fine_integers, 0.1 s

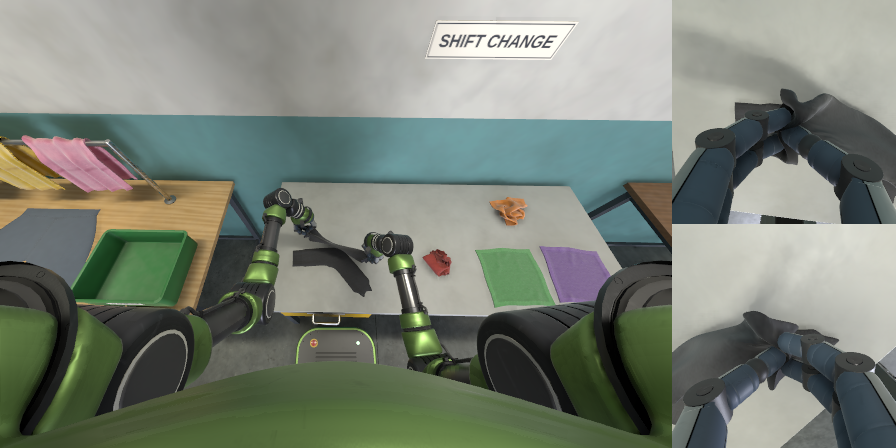R 439 -141 942, 0 0 -100, -76 -65 0, 0, tips 0 -7 145, 12 4 147, -12 4 147. L 560 130 942, 0 0 -100, 8 -100 0, 0, tips 0 6 145, 12 -3 147, -12 -6 147. Base. Head 0 60. Camera 100 0 1796, 50 0 -87, 0 -100 0
43868,-14106,94195,-28540,13123,5,0,0,-736,14519,1152,396,14658,-1152,390,14718,55956,13047,94214,-31375,-1220,-27,0,0,624,14496,1151,-320,14696,-1152,-572,14694,0,0,0,-7,10471

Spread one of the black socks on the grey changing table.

42955,-13405,91841,-28539,13135,15,0,0,2561,12279,1152,-2150,13113,-1151,-2406,13017,54847,13148,91846,-31374,-1211,-26,0,0,-2603,12244,1152,2356,13012,-1151,2123,13105,0,4,2,-16,10471
